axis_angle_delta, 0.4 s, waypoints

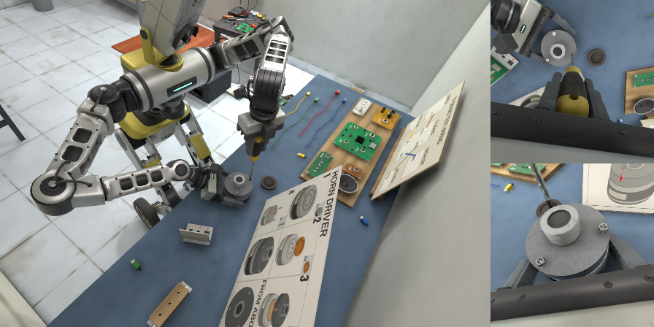R 440 -51 804, 57 65 -50, 75 -66 0, 92. L 456 -17 992, 0 0 -100, 29 96 0, 32. Base. Camera 749 -440 1538, -39 51 -77, 71 69 10

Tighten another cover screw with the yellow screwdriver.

right position: 0.0 0.1 0.0; rotation: 0.05 -0.12 0.99 0.2; gripper: 8.8
left position: -0.1 -0.1 -0.2; rotation: -0.01 0.00 -1.00 56.1; gripper: 1.8
base: 0.0 0.0 0.0
